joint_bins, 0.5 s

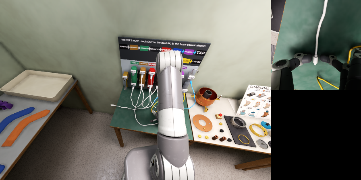R joints 7 51 -10 132 -2 -13 -13, 422 -146 783, 12 -15 -98, 98 16 9, 22, tips 0 -23 155, 30 125 157, 0 22 160, -30 125 157. Torso joints 845. Base. Head -8 48. Camera 17 146 1712, 66 -9 -74, -14 -99 0

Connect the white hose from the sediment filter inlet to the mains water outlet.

128 128 128 128 128 128 128 19 128 132 127 128 127 131 128 121 128 128 128 128 128 128 128 128 128 128
